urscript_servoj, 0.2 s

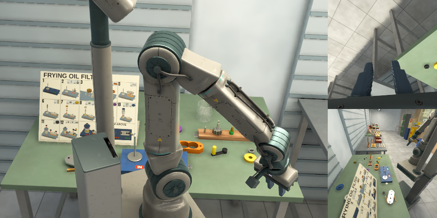R joints 7 -11 -29 141 22 37 -71, 345 -140 299, 37 12 -92, -31 95 0, 28. Torso joints 599. Base. Camera -307 -706 1060, 37 76 -54, 91 -41 4
servoj([0.1287, -0.1846, -0.5054, 2.4631, 0.3918, 0.6392, -1.2415])
rq_move(190)
set_torso([0.599])
set_base([0.000, 0.000, 0.0000])

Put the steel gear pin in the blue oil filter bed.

servoj([0.0809, -0.1851, -0.3239, 2.5192, 0.3416, 0.5498, -0.9887])
set_base([0.000, 0.000, -0.0005])
